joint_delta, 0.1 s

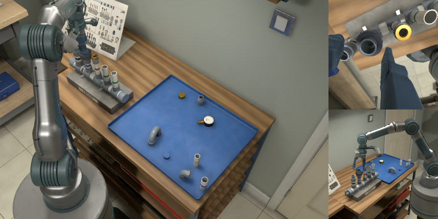R joints -40 27 83 0 69 -99, 481 382 252, 0 1 -100, -65 -76 -1, 65. Torso joints 96. Base. Camera -138 -607 1209, 48 40 -78, 65 -76 1

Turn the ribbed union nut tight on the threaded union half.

R513511483496508189500 B500500500
